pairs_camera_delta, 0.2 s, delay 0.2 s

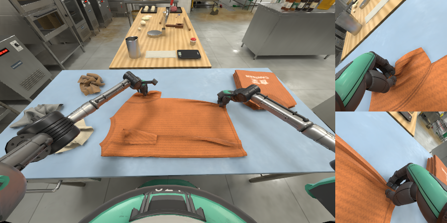R 325 -42 687, 0 60 80, 1 -80 60, 4, tips 16 40 123, 21 59 125, 4 59 125, -12 55 122, -28 56 109. L -148 -114 737, 0 60 80, -2 80 -60, 0, tips 16 -44 122, 21 -58 125, 4 -58 124, -13 -55 122, -28 -57 109. Base. Head 0 48. Camera 1337, 0 -61 -79

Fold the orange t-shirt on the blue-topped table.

R: position x=+0 y=-5 z=-14 rotation rx=+2.4 ry=+0.0 rz=+0.0 grip=-4 thumb thumb_x=+1 thumb_y=+12 thumb_z=-4 index index_x=+0 index_y=-9 index_z=-3 middle middle_x=+1 middle_y=-5 middle_z=-2 ring ring_x=+0 ring_y=+0 ring_z=+0 little little_x=+0 little_y=+0 little_z=+0 | L: position x=+1 y=-6 z=-30 rotation rx=+1.8 ry=+0.0 rz=+0.0 thumb thumb_x=+1 thumb_y=-8 thumb_z=-3 index index_x=-1 index_y=+9 index_z=-3 middle middle_x=+0 middle_y=+3 middle_z=-1 ring ring_x=+0 ring_y=+0 ring_z=+0 little little_x=+0 little_y=+0 little_z=+0
